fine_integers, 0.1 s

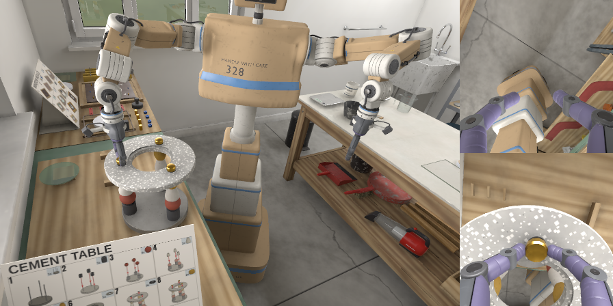R 477 -391 1068, 0 0 -100, -81 -59 0, 24, tips 0 -20 145, 0 20 146. L 332 379 1102, 0 -1 -100, 90 -43 1, 42, tips 0 29 146, 0 -29 146. Base. Camera 1157 -24 1634, -81 -2 -59, -9 99 8
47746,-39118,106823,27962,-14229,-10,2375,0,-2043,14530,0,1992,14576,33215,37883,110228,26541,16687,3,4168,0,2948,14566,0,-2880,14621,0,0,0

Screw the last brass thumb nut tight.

47707,-39077,106907,23864,-20359,-33,881,0,-650,14034,0,-116,13777,33184,37901,110225,26541,16686,1,4226,0,2968,14561,0,-2889,14615,-12,-12,4
